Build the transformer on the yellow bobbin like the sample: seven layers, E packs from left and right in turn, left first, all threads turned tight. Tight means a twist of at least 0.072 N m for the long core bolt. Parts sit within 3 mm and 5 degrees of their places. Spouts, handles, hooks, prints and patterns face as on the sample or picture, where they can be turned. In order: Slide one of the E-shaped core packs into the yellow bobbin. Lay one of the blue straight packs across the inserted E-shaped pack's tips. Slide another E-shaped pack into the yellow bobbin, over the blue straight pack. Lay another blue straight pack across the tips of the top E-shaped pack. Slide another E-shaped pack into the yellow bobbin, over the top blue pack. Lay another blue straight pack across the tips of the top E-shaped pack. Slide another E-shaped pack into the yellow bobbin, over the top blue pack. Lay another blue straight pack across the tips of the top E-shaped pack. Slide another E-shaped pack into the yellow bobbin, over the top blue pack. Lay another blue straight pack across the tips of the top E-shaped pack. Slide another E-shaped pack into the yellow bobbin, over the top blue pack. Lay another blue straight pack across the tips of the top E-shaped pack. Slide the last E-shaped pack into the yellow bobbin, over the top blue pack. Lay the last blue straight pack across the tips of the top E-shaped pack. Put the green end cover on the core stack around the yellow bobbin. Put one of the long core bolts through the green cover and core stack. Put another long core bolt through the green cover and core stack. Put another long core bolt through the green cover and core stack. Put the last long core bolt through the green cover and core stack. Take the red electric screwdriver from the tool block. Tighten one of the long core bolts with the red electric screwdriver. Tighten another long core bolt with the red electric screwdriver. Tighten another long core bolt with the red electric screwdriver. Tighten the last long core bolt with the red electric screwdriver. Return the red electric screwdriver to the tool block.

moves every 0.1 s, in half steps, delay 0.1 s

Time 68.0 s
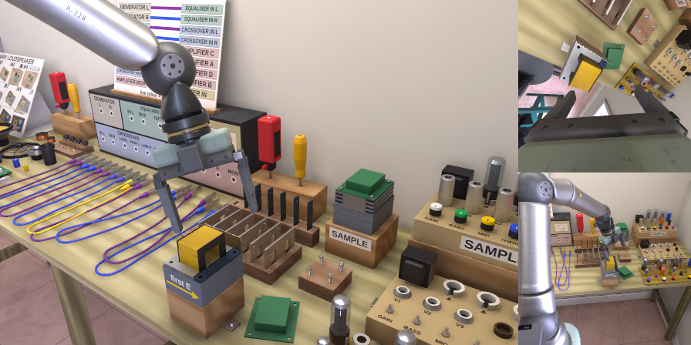C525 R478585397526593475596475509110e386486398

R529500556473472496500e504532559
R531500555476472496500
R529500553476474496500
R529504553476474496500
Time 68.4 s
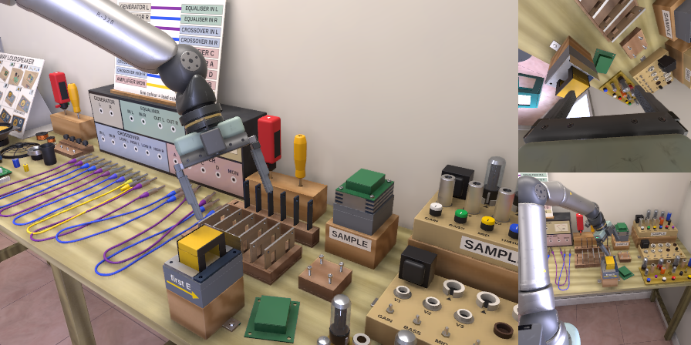C525 R483585408534587464592477531110e387491407

R531510552474472495500
R533522543474472495500
R533538538476474496500
R534554528475474498500
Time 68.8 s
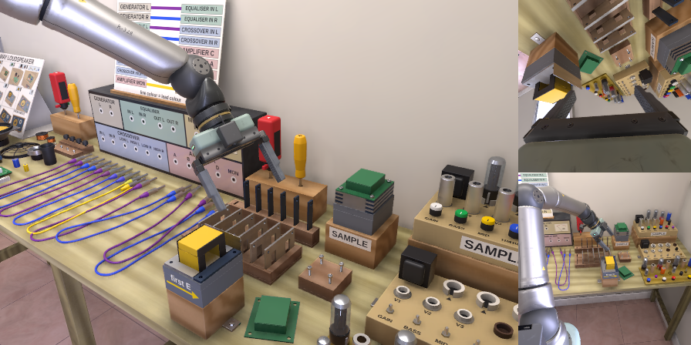C525 R491589420546577456581483556110e390502421

R536564523473472496500
R536568523474472495500
R531570522477474495500
R524564518483480497500
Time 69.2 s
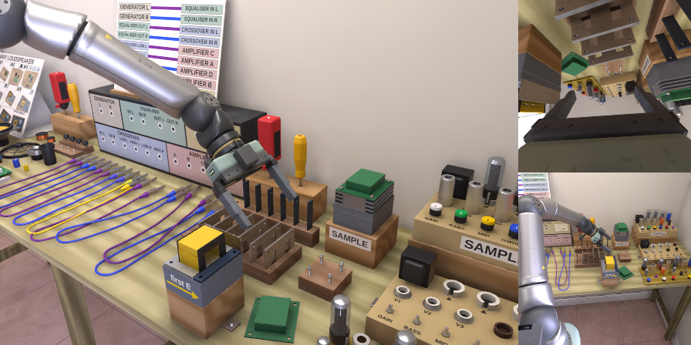C525 R498601425557567452569494572110e393513430

R517560511489488497500e506558534
R509552503496494499500e503546525
R501542501
R500522500
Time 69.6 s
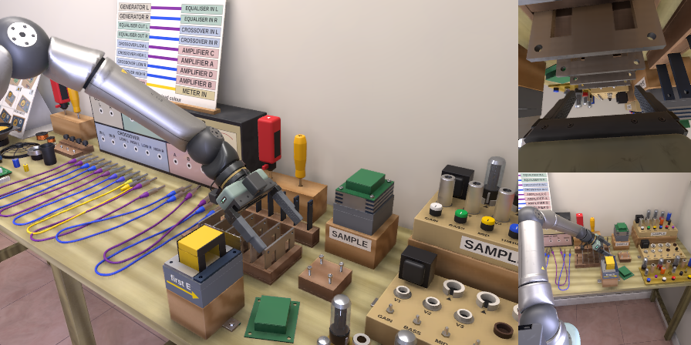C525 R502616428563562452561500580110e395527438

R499508501
R499500501500500500500
R500500500
hold
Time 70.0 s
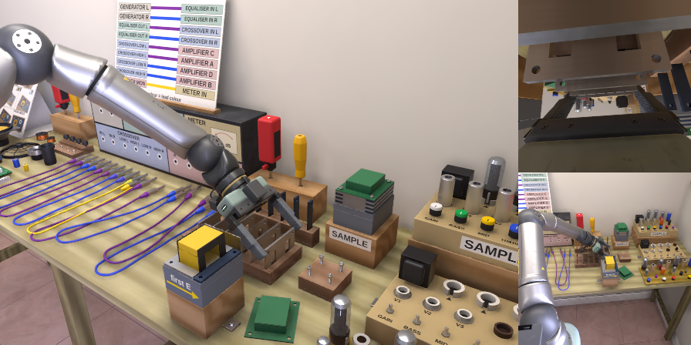C525 R502618428563562452561500580110e395528438

hold
R500500500500500500460
R500500500500500500460
R500500500500500500460
R499500499500500500490
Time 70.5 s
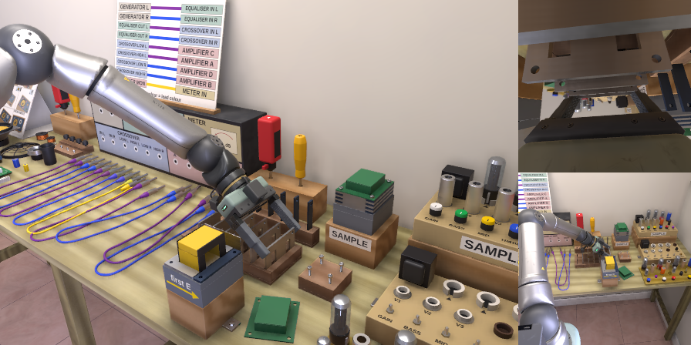C525 R502618428563562452561500580096e395528438

R499496499500500500490
R500472500500500500490
R500450500503500503500
R497448494510500513500
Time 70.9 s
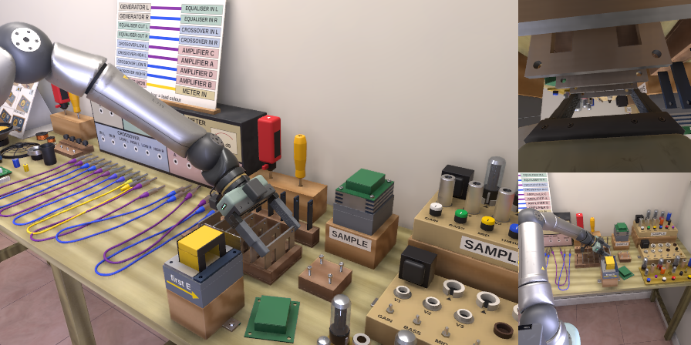C525 R502616428563562453560500580096e394526437

R498458490517500522500
R498464487520500528500
R498468487522500529500
R503474480522500529500
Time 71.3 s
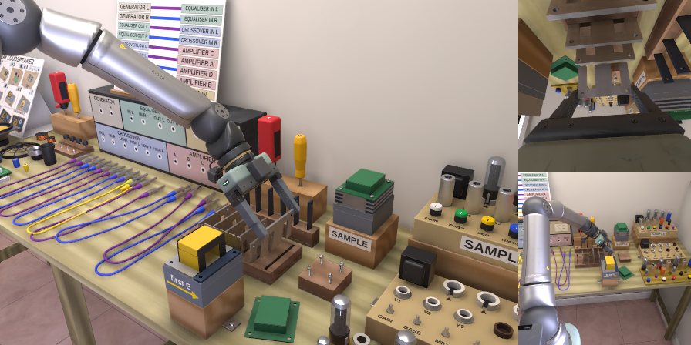C525 R502606426552575460561500580096e400512424

R507482470522500529500
R511490463522500529500
R512492459522500529500
R513494457523500528500
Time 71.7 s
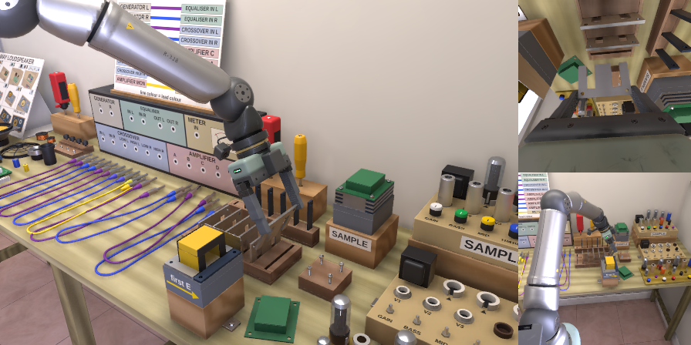C525 R503602420534591474561500580096e409505406

R513492457523500528500
R512492459522500529500
R512492459522500529500
R509494459522502529500
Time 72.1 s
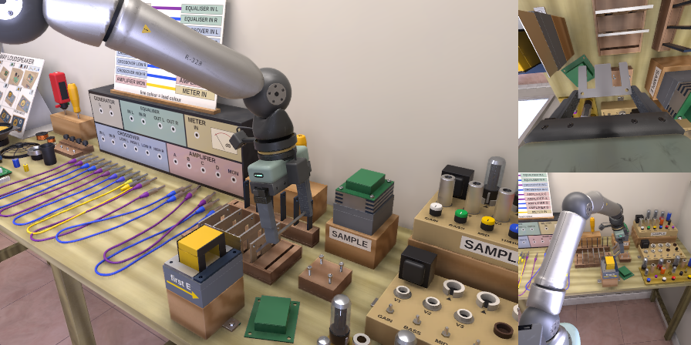C525 R506600410510599492560500580096e422507387

R505496457522502529500
R495500456523500528500
R485504455523500528500
R474508455522500529500
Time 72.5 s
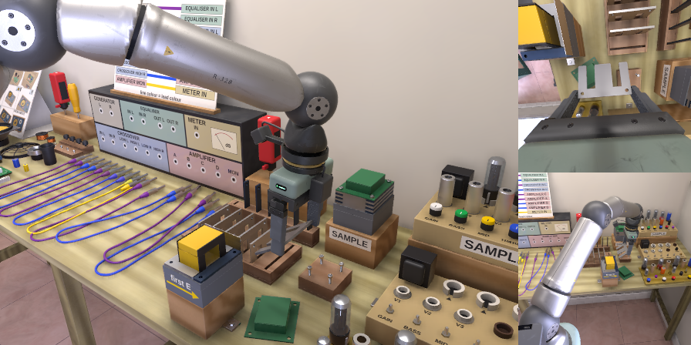C525 R506599401490599508561500579096e428512378

R465514455522500529500
R460516455522500529500
R460516455520500528500
R461516454520500528500
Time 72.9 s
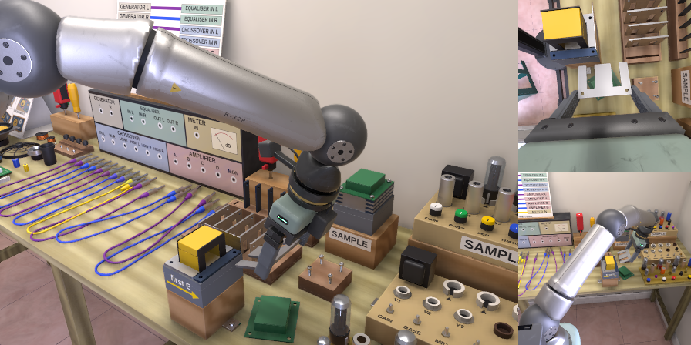C525 R499602391469592524561500579096e433516366

R463512458520500525500
R466510478514500520500
R470504496507500513500
R482502502
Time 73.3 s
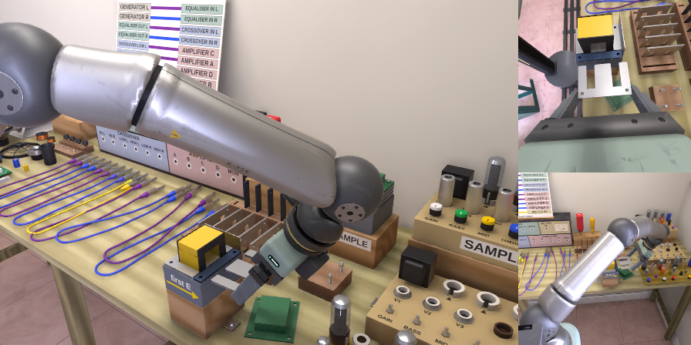C525 R491605383453580537561499579096e436521357

hold
hold
hold
hold
R490500507501500501500e496492510
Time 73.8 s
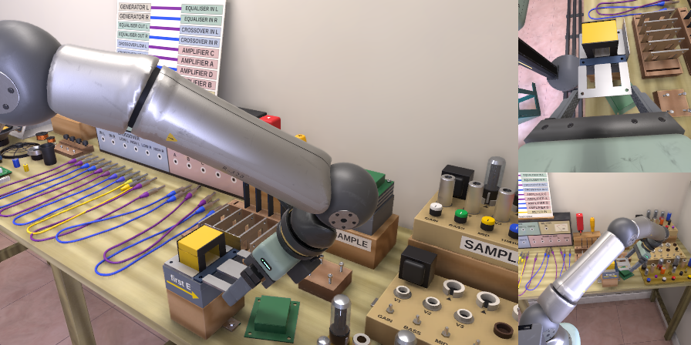C525 R488605383451579537561500579096e435520356

R480502514
R476502519
R476500516
R478500517
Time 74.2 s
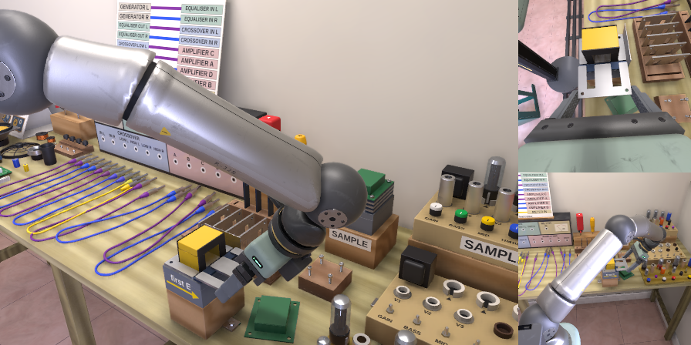C525 R485605386451578538561500579096e434517358

R478500517
R479500516
R482500513
R489500509
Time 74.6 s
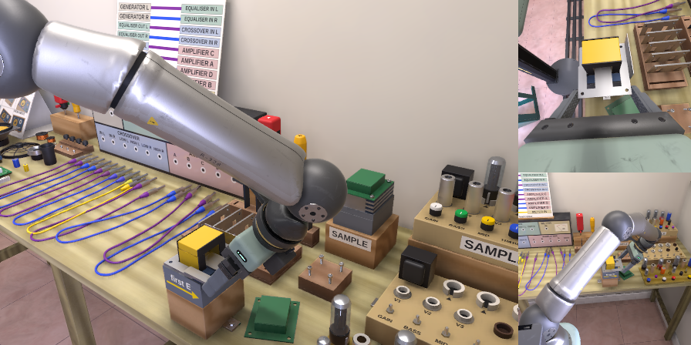C525 R480605390451578538561500579096e431513359

hold
hold
R500500500500500500510
R500500500500500500509
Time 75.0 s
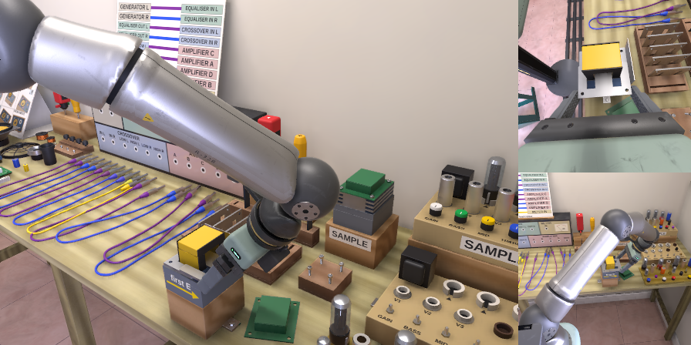C525 R478606391451578538561500579096e431512360

hold
hold
R503500497
R514500488
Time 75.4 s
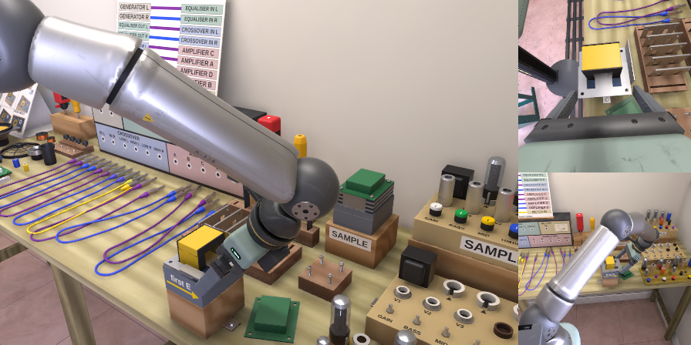C525 R478605391451578538561500579105e431512360

R525500480
R522502483
R514500491499500499500
R506500497
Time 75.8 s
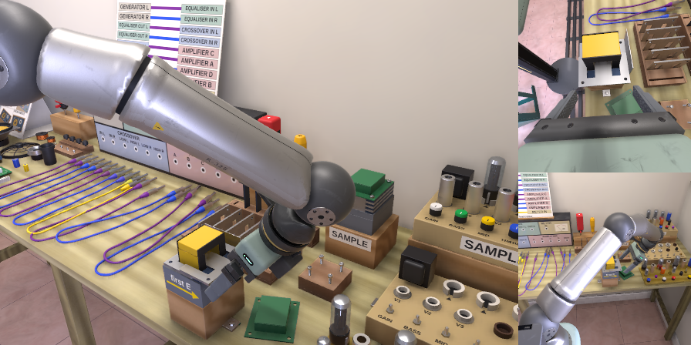C525 R483606387451579537561500579105e433516358

hold
R500500500500500500464
hold
hold
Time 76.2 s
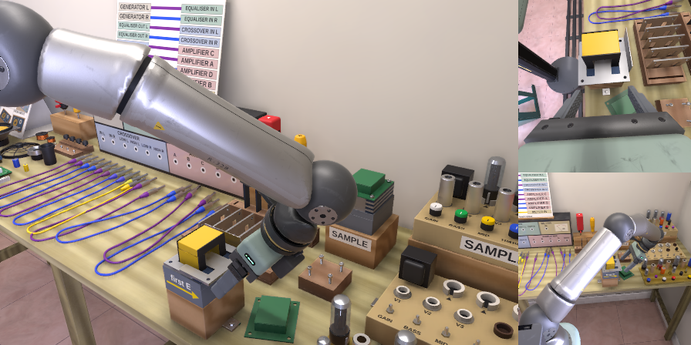C525 R483605387451579537561500579069e433516358

hold
R499500501
R490500507
R480500514
R479500516
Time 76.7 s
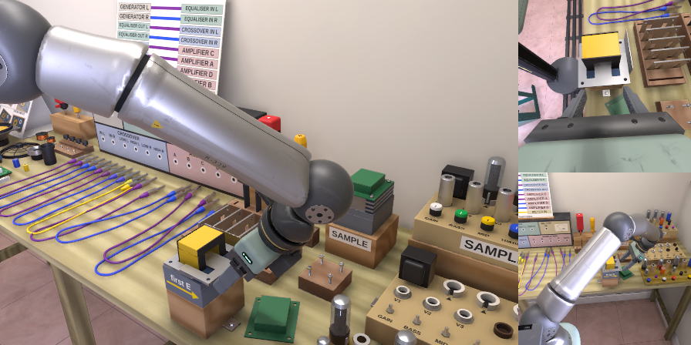C525 R481606389451579537561500579069e432514359

R480500514
R486500512
R492500506
R497500503
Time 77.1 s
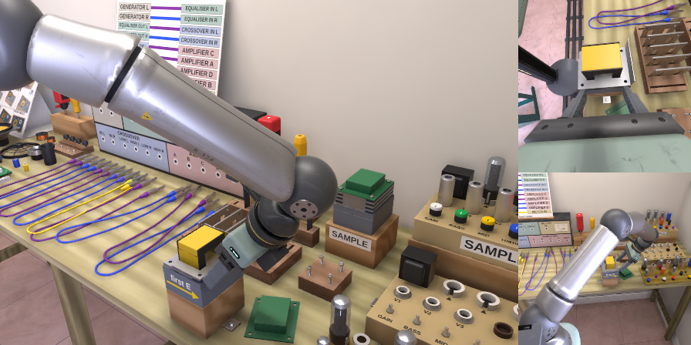C525 R478606391451579537561500579069e430512360

hold
hold
R514482488496500493500
R529466484491500486500
R534462502484500479500
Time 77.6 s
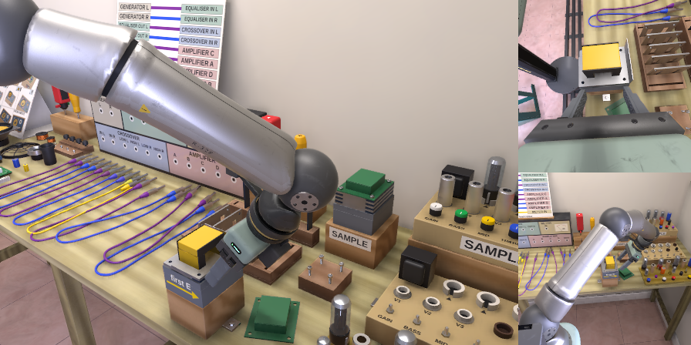C525 R481602389455583535561500580069e429509360

R534470528480500475500
R529472545480500472500
R529474548478500471462
R526476551478500471500
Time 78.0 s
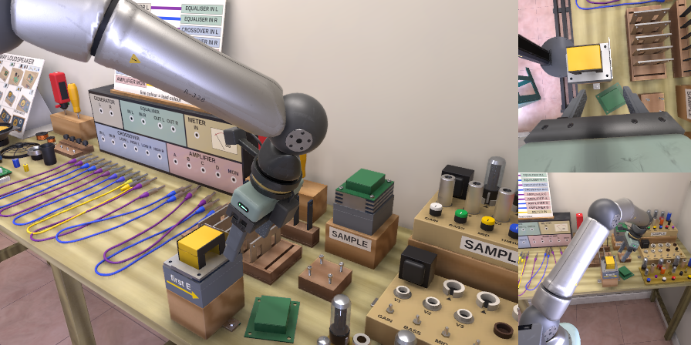C525 R488595398474594520561500579063e423503369

R526476553478500471500
R523476553478500471500
R516480558478500473500
R502486566478500473500
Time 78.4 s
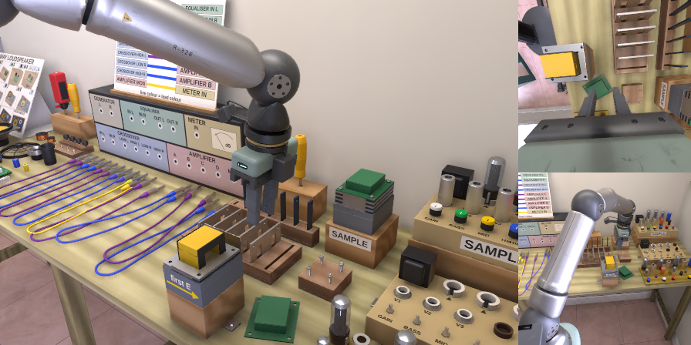C525 R493590410495600504561500580031e416499381

R493492576478500471500
R477496584480500472500
R466504587480500475500
R462506585481500476500
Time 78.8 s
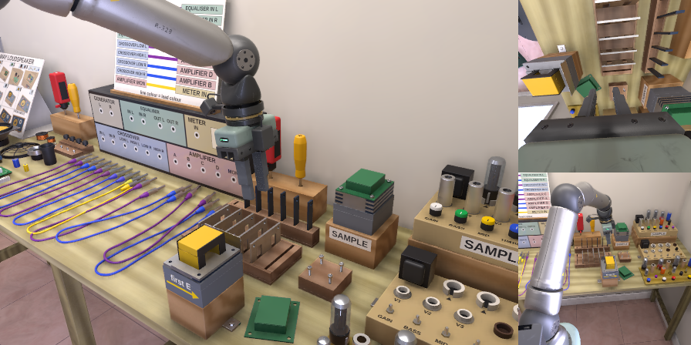C525 R490589426513599490561500580031e409496392

R460506587481500476500
R460506587481500476500
R459506588483500478500e452518576
R459506586484500476500
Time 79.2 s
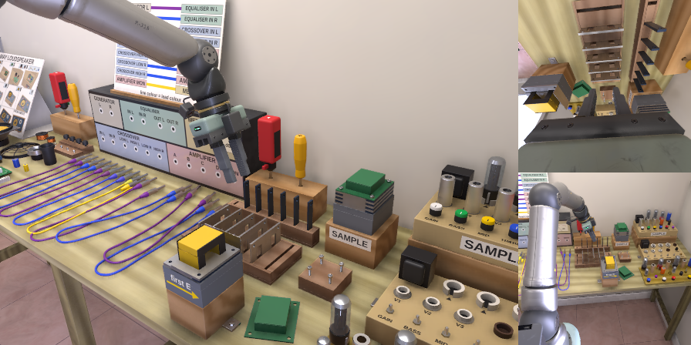C525 R480591448533591475561500579031e396499412

R460504587483500475500
R466510584480500475500
R476516580480500475500
R495524565480500472500
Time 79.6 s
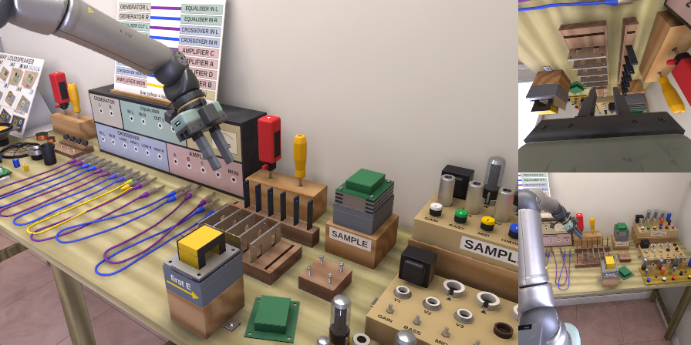C525 R472593467549578462561500579031e388509429

R514532552478500471500
R529540539478500473500
R536544529480498475500
R538542518484498476500
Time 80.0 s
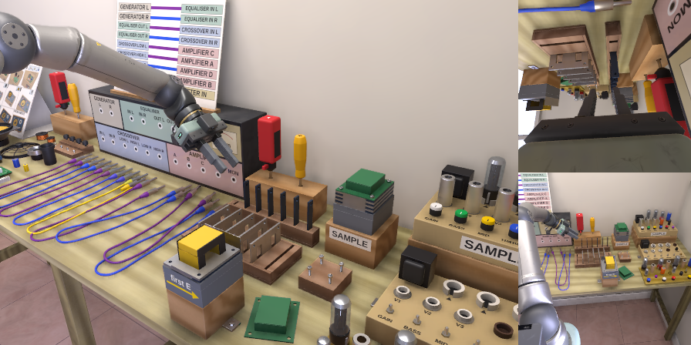C525 R477600475562562452561500579031e386523440

R534538508488500483500
R530532498
R524526490
R514514491
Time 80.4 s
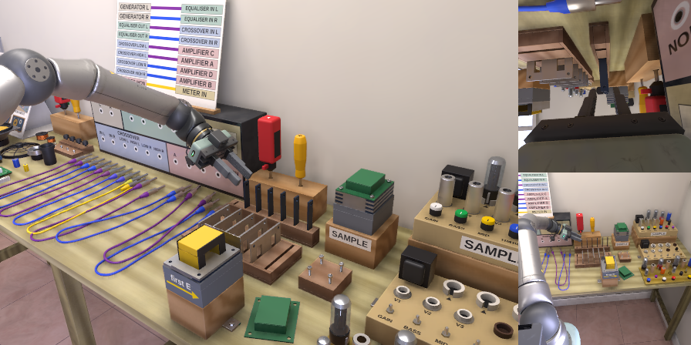C525 R484608476568552448561500579031e389539445

R504506499
hold
hold
R500500500500500500470
hold
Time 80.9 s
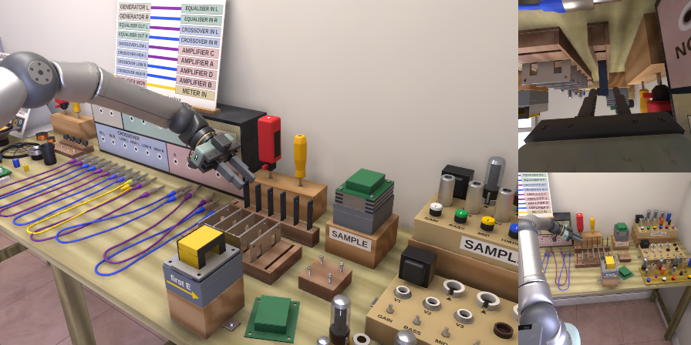C525 R485609476568552448561500579031e390540445

hold
hold
R500494500
R500472500
R500446500
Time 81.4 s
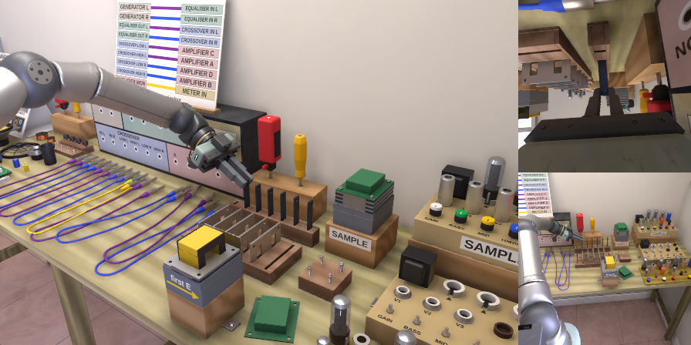C525 R485608476568552448561500579015e390539445

R496424496506504500500
R491414489510508501500
R484428479517514503500
R477452472525518502500
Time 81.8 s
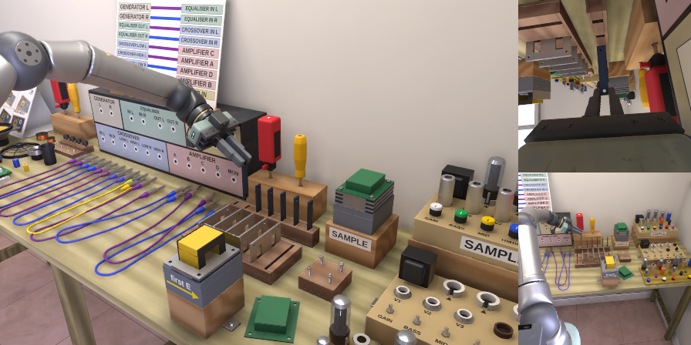C525 R484593475566554448563497578015e389530442

R477472466530520504500
R480482464528522505500
R480492461528522505500
R480498461530520504500
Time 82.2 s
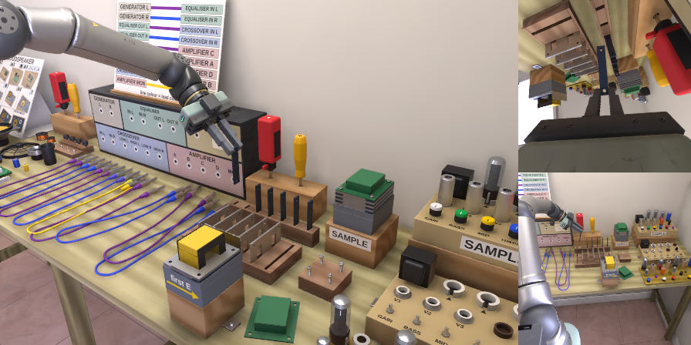C525 R479586466556568452575482563015e386512432

R481498459528520505500
R482500461528522505500
R481498462530522504500
R480498461530522504500
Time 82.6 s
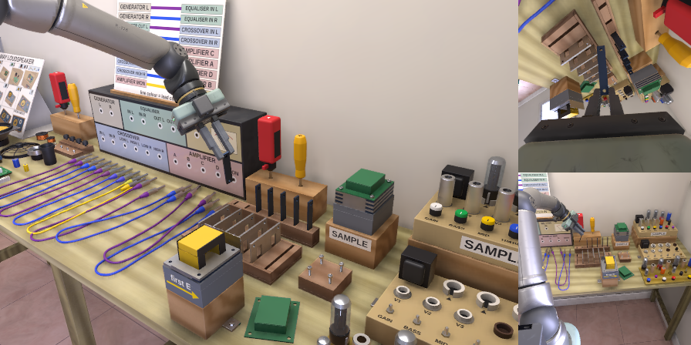C525 R474585458547579461585472545015e385502423

R481498459528522505500
R481498462528520505500
R482496463528520505500
R482496461528520505500
